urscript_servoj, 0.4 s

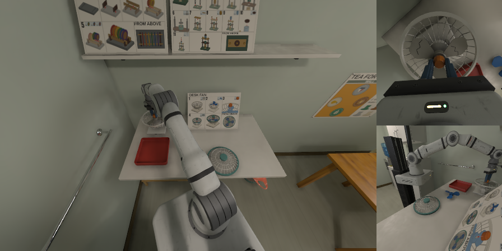R joints -4 63 50 0 67 -126, 787 56 141, 0 0 -100, -76 -65 0, 28. Torso joints 536. Base. Head -24 46. Camera -2 118 789, 64 -28 -72, -41 -91 0
servoj([-0.0774, 1.0988, 0.8735, -0.0012, 1.1712, -2.1984])
rq_move(189)
set_torso([0.536])
set_base([0.000, 0.000, 0.0000])
set_head([-0.4190, 0.7990])

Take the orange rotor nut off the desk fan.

servoj([-0.0753, 1.0924, 0.8820, -0.0035, 1.1617, -2.9142])
rq_move(255)
set_base([0.000, 0.000, 0.0006])
set_head([-0.4175, 0.7988])
